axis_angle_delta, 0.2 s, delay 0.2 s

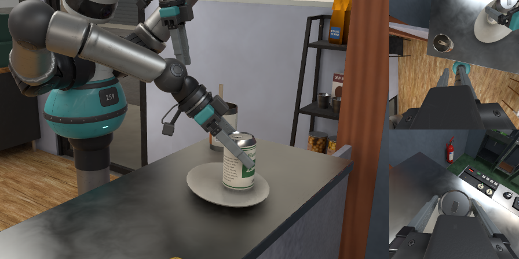R 539 -55 1319, 59 38 -71, 55 -83 2, 80. L 293 52 1470, 12 16 -98, 28 -95 -12, 26. Camera 997 -873 1679, -56 77 -31, 81 59 1

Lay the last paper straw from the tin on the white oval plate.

right position: -1.4 -0.9 2.0
left position: 1.6 0.7 -1.6; rotation: 0.42 -0.44 0.79 18.0; gripper: 2.6
